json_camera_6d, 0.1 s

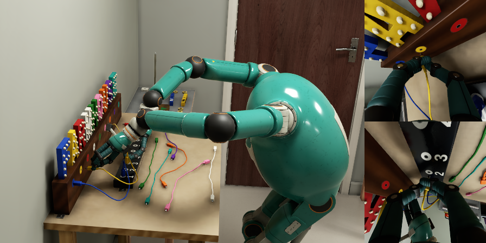R -197 124 1799, -36 88 -29, 93 36 -6, 0, tips 0 -7 143, 12 -3 142, -12 13 147. L -294 148 1681, -74 67 4, 31 28 91, 0, tips 0 6 143, 12 4 143, -12 -14 147. Base. Camera 1744, 3 -92 -39
{"right": {"position": [-0.197, 0.124, 1.799], "rotation": [-0.056, 0.294, 0.954, 0.930, 0.362, -0.057], "gripper": 0.000, "thumb": [0.000, -0.007, 0.143], "index": [0.012, -0.003, 0.142], "middle": [-0.012, 0.013, 0.147]}, "left": {"position": [-0.294, 0.148, 1.681], "rotation": [-0.592, -0.690, 0.417, 0.308, 0.284, 0.908], "gripper": 0.000, "thumb": [0.000, 0.006, 0.143], "index": [0.012, 0.004, 0.143], "middle": [-0.012, -0.014, 0.147]}, "base": [0.000, 0.000, 0.000]}

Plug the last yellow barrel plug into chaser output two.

{"right": {"position": [-0.197, 0.124, 1.799], "rotation": [-0.056, 0.293, 0.954, 0.930, 0.362, -0.057], "gripper": 0.000, "thumb": [0.000, 0.016, 0.129], "index": [0.012, -0.015, 0.135], "middle": [-0.012, -0.016, 0.131]}, "left": {"position": [-0.294, 0.148, 1.681], "rotation": [-0.593, -0.690, 0.416, 0.308, 0.284, 0.908], "gripper": 0.000, "thumb": [0.000, -0.020, 0.126], "index": [0.012, 0.019, 0.133], "middle": [-0.012, 0.013, 0.133]}, "base": [0.000, 0.000, -0.001]}
